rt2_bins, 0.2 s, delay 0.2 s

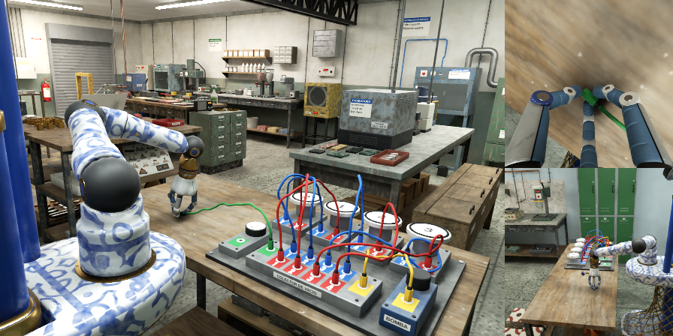R 453 292 877, -2 28 -96, 6 -96 -29, 18, tips 0 -21 146, 14 7 146, -13 7 146. Base. Camera -281 -651 1363, 74 62 -26, 65 -76 3

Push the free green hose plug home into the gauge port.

0 129 127 130 168 130 128 249 128 128 128 128 128 128 128 128 128 128 128 128
